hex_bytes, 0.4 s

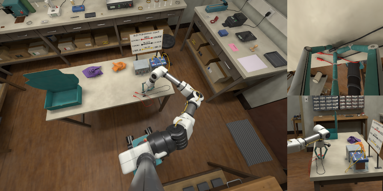R 5 988 479, -33 94 -8, 66 17 -73, 20, tips 0 -18 199, 12 7 167, -15 9 199. Base. Camera 1820, 0 92 40, 100 0 0

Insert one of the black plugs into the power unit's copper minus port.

8127FD81C7D97E9783E26800800800800800800800800800800800800
